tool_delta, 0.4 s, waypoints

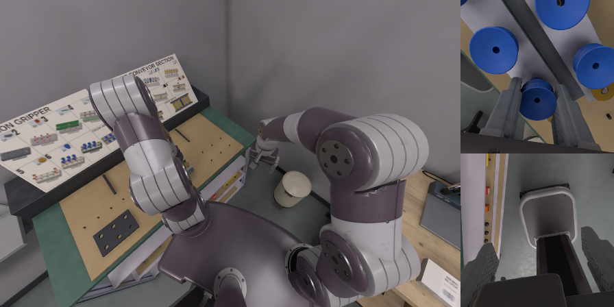R 124 570 318, 0 100 0, 92 0 -38, 94. L -250 652 350, 1 100 0, -2 0 100, 35. Base. Camera 1632, 0 83 55, 100 0 0

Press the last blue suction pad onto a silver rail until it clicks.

R500500500500500500500 L500500498501501501511 B500500500
